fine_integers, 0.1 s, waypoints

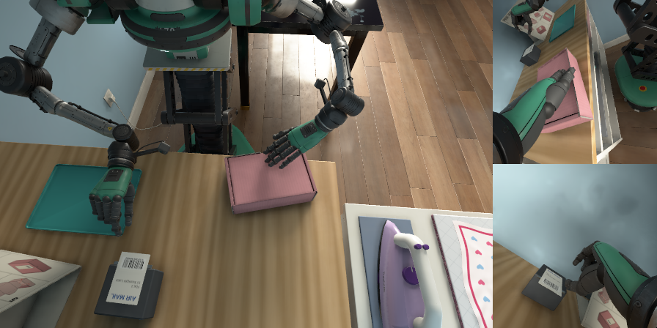R 586 -75 964, 76 4 -65, 65 4 76, 21, tips 15 22 125, 15 72 125, 6 43 74, -10 40 66, -21 39 60. L 310 361 870, -2 2 -100, -36 93 2, 27, tips 55 -104 74, 27 -144 96, 4 -148 108, -18 -146 97, -40 -122 85. Base. Camera 730 230 1551, -47 -3 -88, -3 100 -2
58550,-7476,96430,16644,17603,8130,2078,1485,2179,12480,1516,7169,12499,640,4345,7390,-991,4018,6601,-2140,3883,5998,30992,36059,86977,5690,-30733,-333,2710,5495,-10370,7437,2695,-14378,9635,443,-14780,10818,-1769,-14556,9710,-4036,-12243,8539,0,0,0

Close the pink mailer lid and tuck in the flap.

58628,-7484,96395,16552,17769,8184,2062,1507,2150,12454,1507,7189,12501,632,4426,7412,-995,4020,6607,-2111,3886,6006,30908,36194,87335,5839,-30683,-410,2583,5527,-10337,7435,2721,-14368,9711,443,-14580,11018,-1754,-14593,9691,-4041,-12241,8542,19,-19,-6
